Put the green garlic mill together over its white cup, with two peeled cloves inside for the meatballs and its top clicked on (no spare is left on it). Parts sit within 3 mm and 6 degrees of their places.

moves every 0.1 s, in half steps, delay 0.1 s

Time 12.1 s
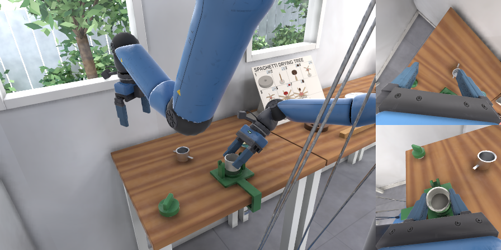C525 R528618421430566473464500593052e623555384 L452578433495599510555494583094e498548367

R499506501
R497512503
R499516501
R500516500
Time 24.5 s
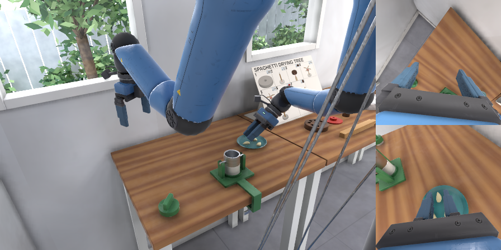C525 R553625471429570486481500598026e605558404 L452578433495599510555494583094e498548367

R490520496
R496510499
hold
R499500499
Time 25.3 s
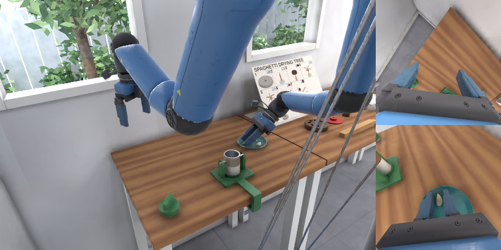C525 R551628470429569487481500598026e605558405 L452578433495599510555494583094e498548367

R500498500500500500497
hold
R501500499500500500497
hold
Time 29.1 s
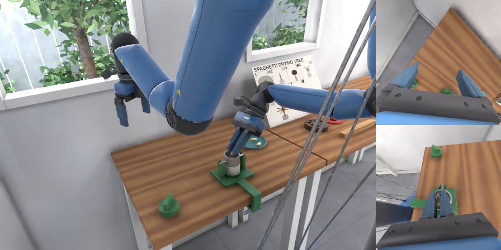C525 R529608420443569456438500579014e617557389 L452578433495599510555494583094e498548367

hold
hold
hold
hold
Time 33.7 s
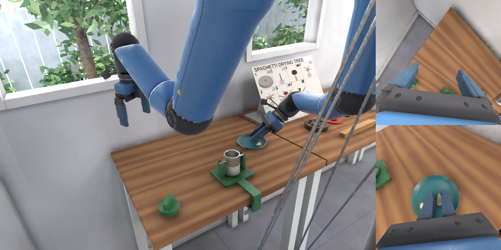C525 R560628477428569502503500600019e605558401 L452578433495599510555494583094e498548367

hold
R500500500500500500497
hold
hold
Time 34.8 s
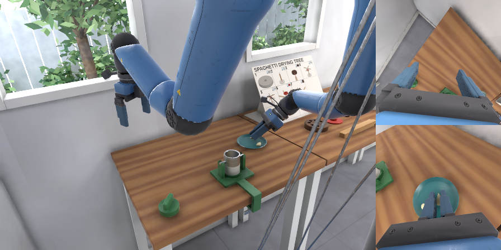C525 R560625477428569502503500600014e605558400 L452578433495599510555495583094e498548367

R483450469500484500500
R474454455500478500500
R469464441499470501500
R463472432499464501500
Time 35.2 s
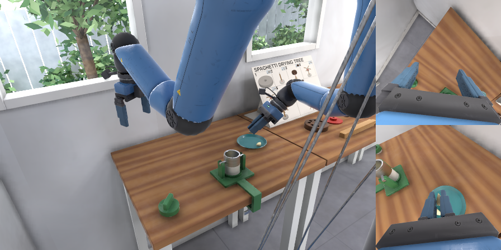C525 R556615469429570493489500599014e606558395 L452578433495599510555495583094e498548367

R462476431500464500500
R463478429500466500500
R463476429499464501500
R462474428499462501500
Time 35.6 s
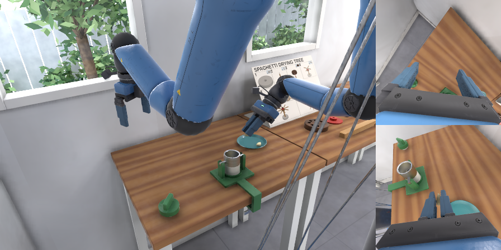C525 R547610453434570474463500593014e608558392 L452578433495599510555495583094e498548367

R462474428499462501500
R463476427499464501500
R467478434499466501500
R472480444499470501500
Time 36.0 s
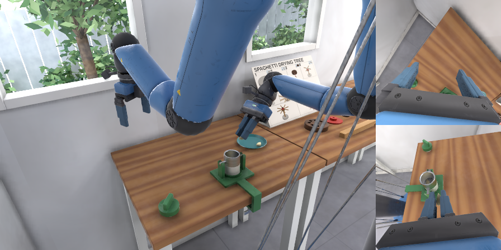C525 R539604437443570456439500579014e610558392 L452578433495599510555495583094e498548367

R477484460499478501500
R486490475499486501500
R494496489
R499498496500498500500
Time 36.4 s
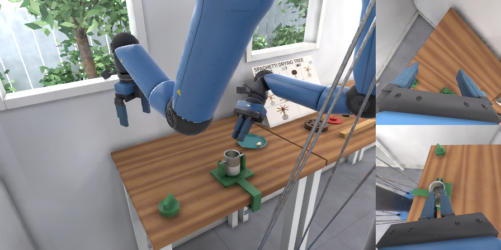C525 R535601429450569448428500569014e610558394 L452578433495599510555494583094e498548367

hold
hold
R496502496
R489508489
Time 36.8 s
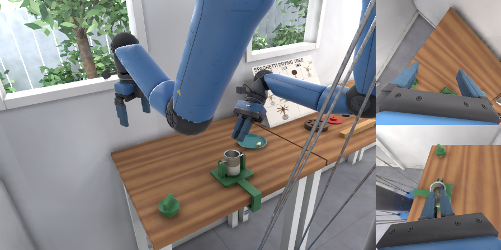C525 R535601429450569448428500569014e610558395 L452578433495599510555494583094e498548367

R479514479
R472518472
R474520475
R482520479
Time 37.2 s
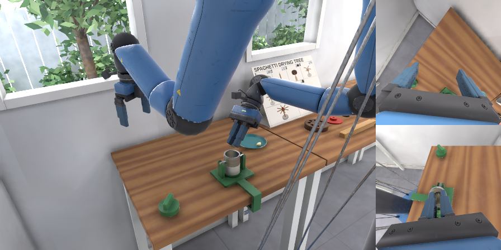C525 R529605424451570448427500569014e611558395 L452578433495599510555495583094e498548367

R490516487
R496510496500500500506
hold
hold
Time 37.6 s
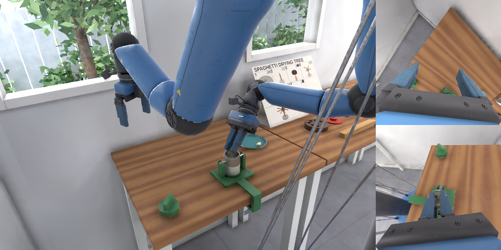C525 R527608422451570448427500569014e611558395 L452578433495599510555494583094e498548367

R500500500
hold
hold
hold
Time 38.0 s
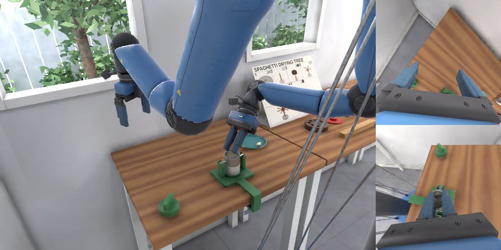C525 R527608422451570448427500569020e611558395 L452578433495599510555494583094e498548367

hold
R503494503
R506488506500500500540
R514480514500500500540
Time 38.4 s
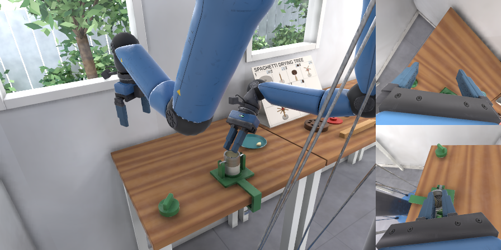C525 R528607423451570448428500569020e611558395 L452578433495599510555494583094e498548367

R523474523500500500540
R527476527500500500540
R527480527500500500540
R520484523500500500536
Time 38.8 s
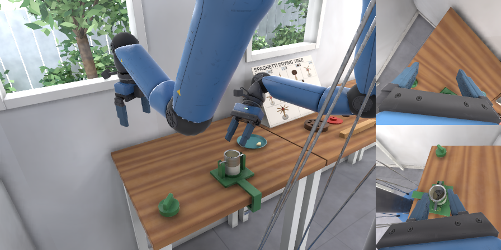C525 R533602427450569448428500569053e611558395 L452578433495599510555494583094e498548367

R513490516
R507496507
hold
hold
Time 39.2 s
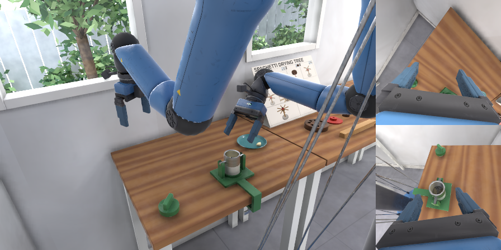C525 R535600430450569448428500569082e610558395 L452578433495599510555494583094e498548367

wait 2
R490502493
R477506483500498500500
R462510470499496501500
R448512459499494501500
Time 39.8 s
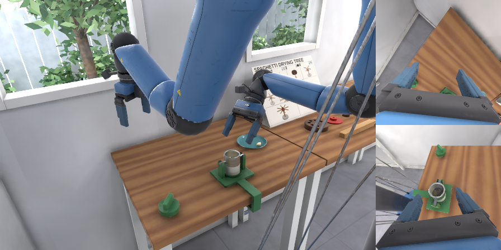C525 R533601429451570448427500569082e610558395 L452578433495599510555495583094e498548367

R432516446499492501500
R422518439499492501500
R421520438499492501500
R422518439499492501500
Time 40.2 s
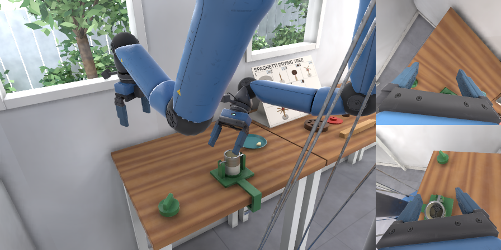C525 R519605417454569444423501564082e608558400 L452578433495599510555495583094e498548367

R421518438499492501500
R416520437500492503500
R415520435499490504500
R418520435497492503500
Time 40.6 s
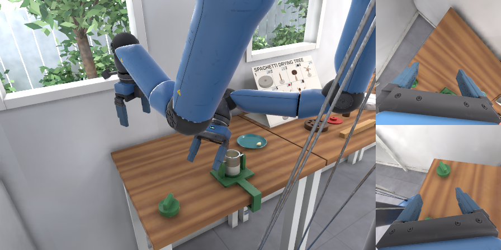C525 R501610404457568441419500559082e598558405 L452578433495599510555495583094e498548367

R428516445499492501500
R440514455500494500500
R457510466499496501500
R473506479
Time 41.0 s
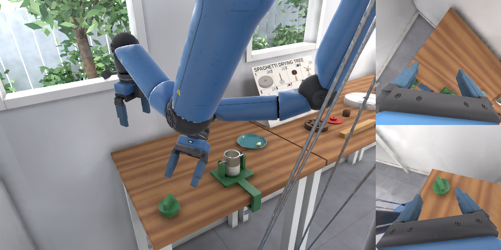C525 R485614391460567437416500554082e583556408 L452578433495599510555495583094e498548367

R487500490
R497498497
hold
hold
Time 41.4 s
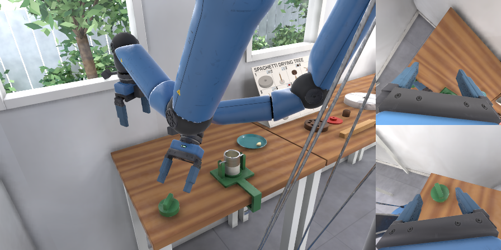C525 R481614389460567437415500553082e579555408 L452578433495599510555494583094e498548367

R496510496
R491520489
R487532482
R486540477
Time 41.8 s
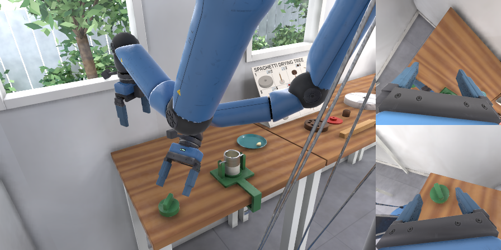C525 R480618387460566437415500553082e578554408 L452578433495599510555495583094e498548367

R486540475
R484534476
R489526483
R494516489
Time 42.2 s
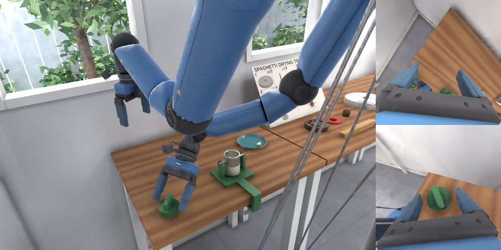C525 R476626382460566436415500553082e571552407 L452578433495599510555495583094e498548367

R497506494
hold
hold
R500500500501498499464
R500500500
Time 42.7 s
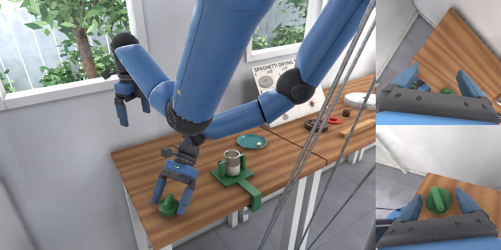C525 R476627381460566437415500553082e569551407 L452578433495599510555494583094e498548367

R500498500500500500500
hold
hold
hold
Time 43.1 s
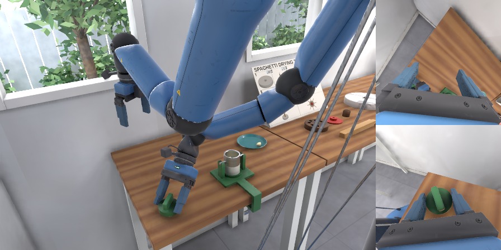C525 R476627381461567437415500553060e569551407 L452578433495599510555494583094e498548367

hold
hold
R500490500
R500476500
R503462500
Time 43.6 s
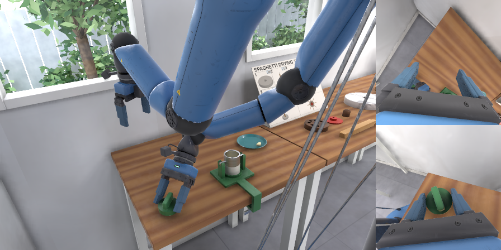C525 R476626381461567437415500553060e569551407 L452578433495599510555494583094e498548367

R506448503500502500500
R516444513500506500500
R528444523499512501500
R547452535499520501500
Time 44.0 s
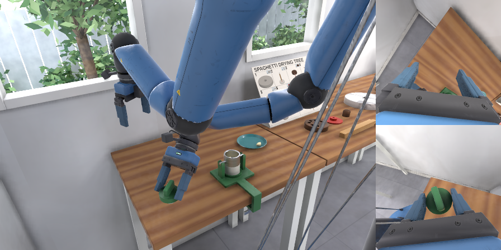C525 R478615383459567438417500556060e577554406 L452578433495599510555494583094e498548367

R562462548500526500500
R572468558500530500500
R577472562499532501500
R578476561499532501500
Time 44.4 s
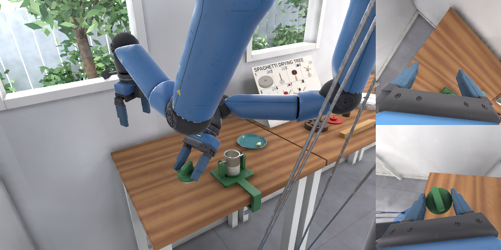C525 R492606394447567448430500571060e597558404 L452578433495599510555494583094e498548367

R577480559500532500500
R574482559500532500500
R572484561500532500500
R577492562500532500500
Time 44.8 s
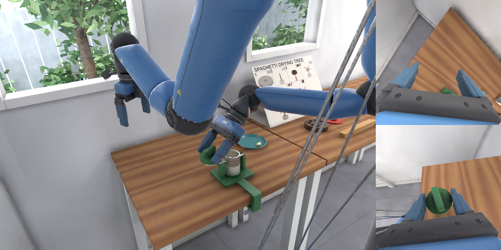C525 R509602407436566462449500586060e617558396 L452578433495599510555494583094e498548367

R575498561500532500500
R564506552500528500500
R548512539501520499500
R528514523501512499500
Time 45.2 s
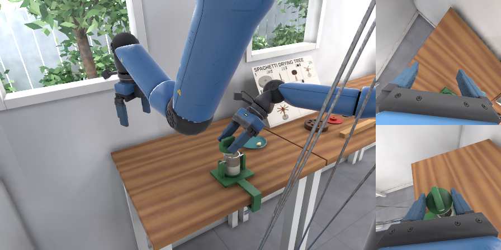C525 R524601419429566477469500595060e628554384 L452578433495599510555494583094e498548367

R511512511500506500500
hold
R501502501
hold
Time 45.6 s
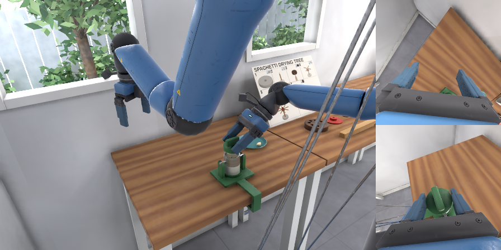C525 R527603421428567480473500596060e629553381 L452578433495599510555494583094e498548367

hold
R500504500
R500510500
R499516501500498500500
R499522501
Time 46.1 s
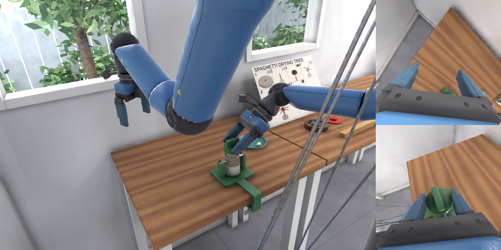C525 R527605421428567480473500596060e628553381 L452578433495599510555494583094e498548367

R500524500
R501520499
R501514499
R500510500
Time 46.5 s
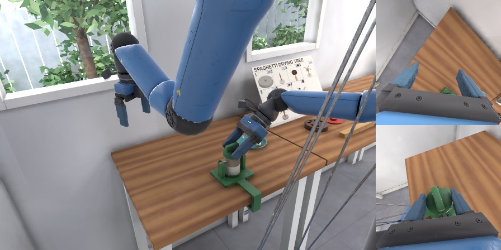C525 R527609421428567479472500596060e627553382 L452578433495599510555494583094e498548367

R500506500
hold
hold
R500510500
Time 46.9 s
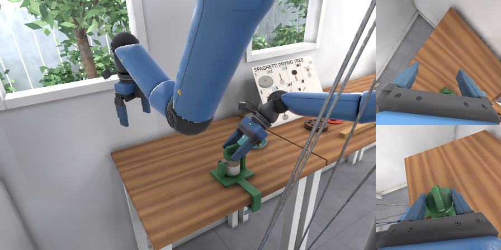C525 R527610421428566479472500596060e627554382 L452578433495599510555494583094e498548367

R500516500
R500516500
R500518500
R500512500
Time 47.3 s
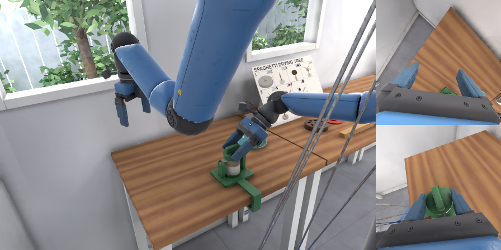C525 R527611421428566479472500596060e627554382 L452578433495599510555494583094e498548367

R500506500
R500498500
R501490499
R501488499
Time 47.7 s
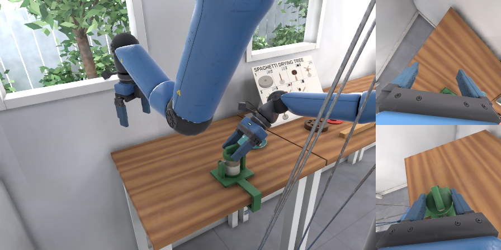C525 R527610421428567479472500596060e627554382 L452578433495599510555495583094e498548367

hold
hold
R500498500
hold
R500502500
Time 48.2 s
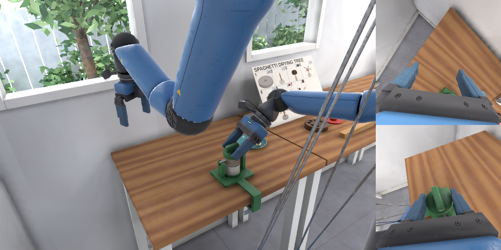C525 R527609421429567479472500596060e627554382 L452578433495599510555494583094e498548367

R500504500
R500506500
R501506499
hold
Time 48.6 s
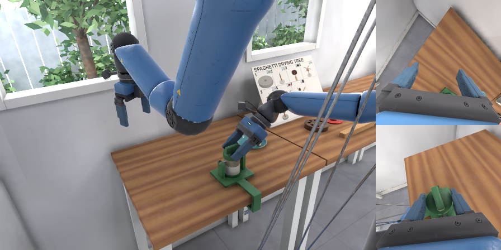C525 R527611421428567479472500596060e627554382 L452578433495599510555494583094e498548367

hold
R500502500500500500513
hold
hold
hold
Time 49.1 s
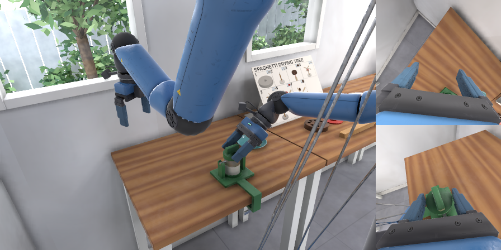C525 R527611421428566479472500596072e627554382 L452578433495599510555494583094e498548367

hold
R504492501
R507484501
R516472504
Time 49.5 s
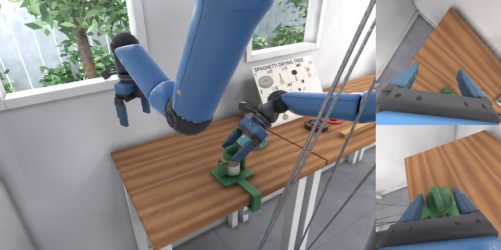C525 R527610422428566479472500596073e627553382 L452578433495599510555494583094e498548367

R527460507499500499521
R540448511
R550440515
R552444515
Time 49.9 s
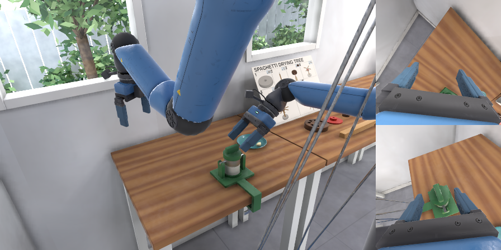C525 R534600424429567479472501596083e628552376 L452578433495599510555494583094e498548367

R548452514
R535466510
R524478507
R513488504
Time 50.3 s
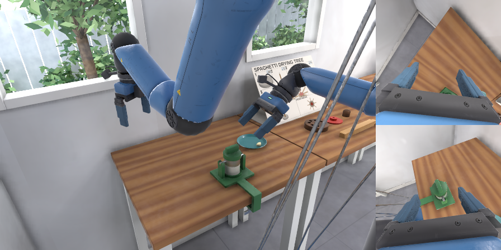C525 R544591426428567479472500596094e623550368 L452578433495599510555494583094e498548367

hold
hold
R501500499
hold
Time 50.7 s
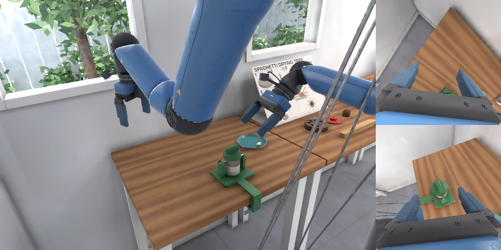C525 R545590427429567479472501596094e622550367 L452578433495599510555494583094e498548367

hold
hold
hold
hold
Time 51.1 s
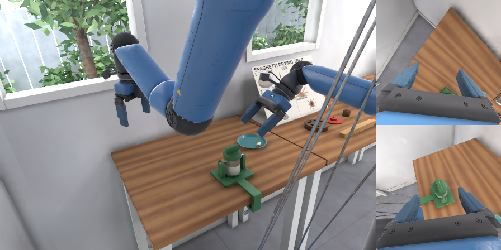C525 R545590427429567479472501596094e622550367 L452578433495599510555494583094e498548367

hold
hold
hold
hold
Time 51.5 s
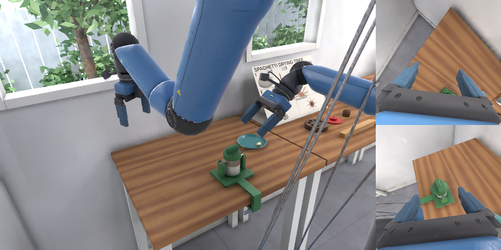C525 R545590427429567479472501596094e622550367 L452578433495599510555494583094e498548367

done
